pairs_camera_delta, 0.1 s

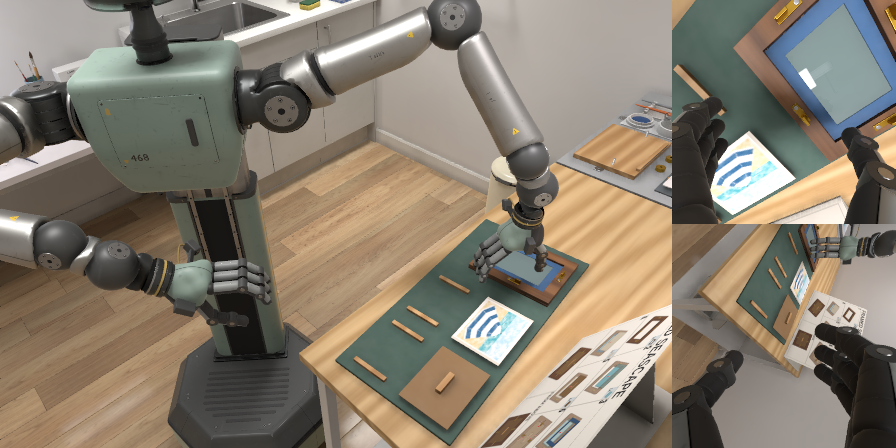R -145 136 896, 85 31 43, 51 -69 -51, 71, tips 0 -50 145, 23 38 146, 0 38 146, -23 38 146. L 388 98 1161, 1 72 70, 100 -5 4, 117, tips 0 68 145, 23 -67 147, 0 -67 147, -23 -66 147. Base. Camera 904, -6 -77 -63

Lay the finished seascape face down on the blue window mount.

R: position x=+47 y=+31 z=+26 rotation rx=+1.5 ry=+8.2 rz=-11.8 grip=-18 thumb thumb_x=+0 thumb_y=+10 thumb_z=+0 index index_x=+0 index_y=-9 index_z=+0 middle middle_x=+0 middle_y=-9 middle_z=+0 ring ring_x=+0 ring_y=-9 ring_z=+0 | L: position x=-8 y=+22 z=-22 rotation rx=-1.2 ry=+12.1 rz=+9.8 thumb thumb_x=+0 thumb_y=+0 thumb_z=+0 index index_x=+0 index_y=+0 index_z=+0 middle middle_x=+0 middle_y=+0 middle_z=+0 ring ring_x=+0 ring_y=+0 ring_z=+0 | base forward=+0 left=+0 turn_left=+0.0
